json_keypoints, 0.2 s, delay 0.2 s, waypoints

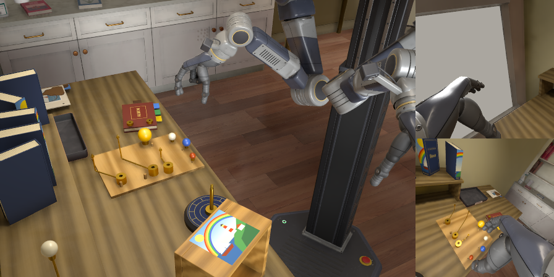R 349 -363 267, 24 2 -97, -1 -100 -2, 73, tips 15 3 124, 24 90 126, 6 92 125, -10 40 66, -21 39 60. L 581 242 389, 52 -5 -85, -58 -76 -31, 96, tips 15 12 123, 21 -106 124, 4 -106 125, -13 -107 122, -28 -104 102. Base. Camera 1170 270 847, -67 -47 -58, -58 82 1
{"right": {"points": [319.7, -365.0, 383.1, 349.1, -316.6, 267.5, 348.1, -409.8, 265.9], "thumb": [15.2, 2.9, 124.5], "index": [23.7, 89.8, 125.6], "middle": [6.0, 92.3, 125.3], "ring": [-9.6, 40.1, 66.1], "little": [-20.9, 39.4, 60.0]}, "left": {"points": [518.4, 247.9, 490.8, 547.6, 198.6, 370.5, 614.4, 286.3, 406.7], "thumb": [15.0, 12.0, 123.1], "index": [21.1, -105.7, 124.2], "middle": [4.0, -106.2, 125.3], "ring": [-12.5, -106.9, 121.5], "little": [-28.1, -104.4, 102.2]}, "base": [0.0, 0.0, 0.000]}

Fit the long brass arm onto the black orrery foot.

{"right": {"points": [341.4, -371.9, 339.7, 385.3, -346.2, 225.4, 366.5, -414.7, 224.8], "thumb": [15.3, 15.8, 124.4], "index": [23.7, 78.5, 125.6], "middle": [6.0, 80.2, 125.3], "ring": [-9.7, 40.1, 66.0], "little": [-21.0, 38.9, 60.4]}, "left": {"points": [520.0, 247.6, 491.5, 548.1, 198.2, 370.9, 614.6, 286.5, 406.0]}, "base": [0.5, -0.1, 0.000]}
